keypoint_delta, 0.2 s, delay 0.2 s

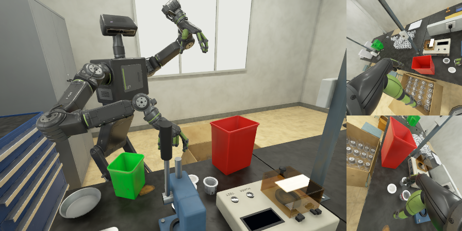R -22 352 601, 0 100 1, 99 0 -15, 86, tips 15 -4 125, 24 97 125, 6 97 125, -9 40 66, -21 39 60. L 92 -20 851, 0 100 0, -87 0 48, 96, tips 15 12 123, 21 -106 124, 4 -106 125, -13 -107 122, -28 -104 102. Camera 1300, -2 33 94, 100 5 0

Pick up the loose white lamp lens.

R561575495502501490503499505t500500500m500501500l500500500 L500500500499500501499500501
